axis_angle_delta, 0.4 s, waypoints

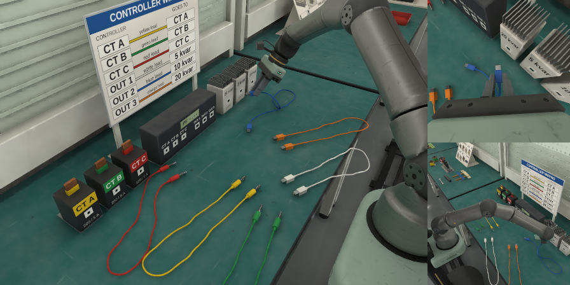R 598 -361 93, 34 40 -85, 76 -65 0, 15. Base. Camera 139 584 684, 44 -65 -62, -83 -56 0

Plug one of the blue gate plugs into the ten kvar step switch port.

position: -0.5 -8.3 0.0; rotation: -0.02 0.01 -1.00 27.3; gripper: 0.0
